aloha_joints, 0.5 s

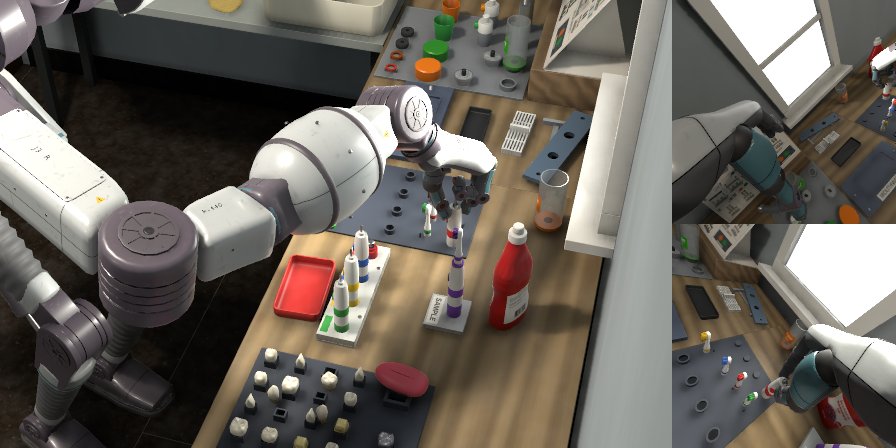R joints 117 13 -93 98 56 -59 45, 701 247 83, 0 0 -100, 67 74 -1, 4, tips 21 39 153, 25 73 154, 9 54 81. L joints 20 66 56 113 77 -97 3, 513 653 317, 0 0 -100, -100 0 0, 119, tips 21 13 152, 30 -130 154, 6 -130 154. Torso joints 289. Camera 1278 -934 1269, -41 60 -68, 83 55 -2
[0.356, 1.147, 0.978, 1.978, 1.344, -1.688, 0.048, 1.00, 0.021, 0.013, 0.152, 0.030, -0.130, 0.154, 0.006, -0.130, 0.154, 2.046, 0.235, -1.615, 1.710, 0.981, -1.021, 0.782, 0.03, 0.021, 0.039, 0.153, 0.025, 0.073, 0.154, 0.009, 0.054, 0.081, 0.289]

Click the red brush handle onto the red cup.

[0.355, 1.146, 0.977, 1.979, 1.343, -1.687, 0.048, 1.00, 0.021, 0.013, 0.152, 0.030, -0.130, 0.154, 0.006, -0.130, 0.154, 2.090, 0.331, -1.594, 1.884, 1.001, -1.099, 0.855, 0.00, 0.024, 0.057, 0.147, 0.027, 0.054, 0.148, 0.009, 0.055, 0.079, 0.290]
